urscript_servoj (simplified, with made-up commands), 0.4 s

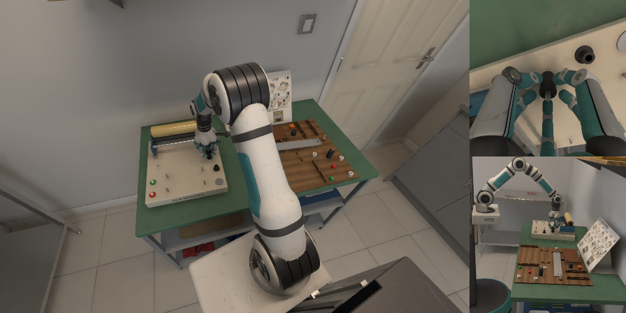R joints 2 37 96 0 47 -96, 625 -16 104, 0 0 -100, -8 100 0, 38, tips 0 -27 146, 25 -8 146, 16 21 147, -16 22 147, -26 -9 146. Torso joints 697. Base. Camera 11 152 819, 57 -29 -77, -45 -89 0
servoj([0.0293, 0.6404, 1.6824, -0.0014, 0.8206, -1.6788])
rq_move(194)
set_thumb([0.000, -0.027, 0.146])
set_index([0.025, -0.008, 0.146])
set_middle([0.016, 0.021, 0.147])
set_ring([-0.016, 0.022, 0.147])
set_little([-0.026, -0.009, 0.146])
set_torso([0.697])
set_base([0.000, 0.000, 0.0000])

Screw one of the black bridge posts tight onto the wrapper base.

servoj([0.0301, 0.6450, 1.6847, 0.0015, 0.8151, -2.5445])
rq_move(213)
set_thumb([0.000, -0.022, 0.146])
set_index([0.020, -0.007, 0.146])
set_middle([0.012, 0.016, 0.146])
set_ring([-0.013, 0.018, 0.147])
set_little([-0.022, -0.008, 0.146])
set_base([0.000, 0.000, 0.0001])
